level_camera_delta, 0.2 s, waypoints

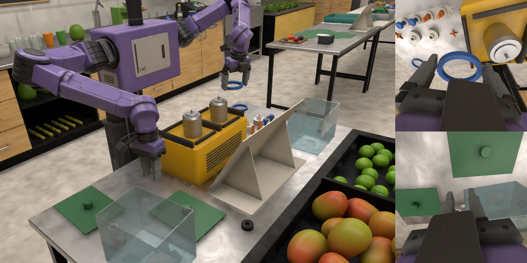R -166 552 823, 0 100 1, 83 0 -56, 30. L 137 433 1289, -9 98 19, -88 1 -47, 91. Base. Camera 718, -2 45 89, 100 4 0

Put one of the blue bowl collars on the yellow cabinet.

R501499500499501500500 L445481431500499500490 B501500500
